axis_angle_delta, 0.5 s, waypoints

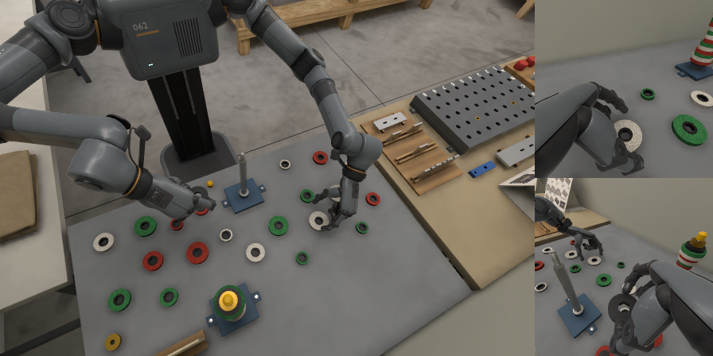R 570 -96 982, -28 41 -87, 90 43 -8, 25, tips 17 18 107, 27 75 109, 6 45 64, -13 42 57. L 703 209 841, -15 -57 -81, -99 15 8, 45, tips 17 -4 124, 27 -88 125, 6 -44 75, -13 -40 67. Camera 873 -102 1555, -42 27 -87, 45 89 6

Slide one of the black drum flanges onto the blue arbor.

right position: 0.3 11.0 6.9; rotation: 0.00 -0.01 1.00 23.8; gripper: 1.0; thumb: 0.1 0.4 -0.1; index: 0.0 -0.4 -0.1; middle: 0.0 0.0 0.1; ring: 0.0 0.0 0.0
left position: 0.0 0.1 0.1; thumb: 0.0 0.1 0.0; index: 0.0 0.0 0.1; middle: 0.0 0.0 0.0; ring: 0.0 0.0 0.0
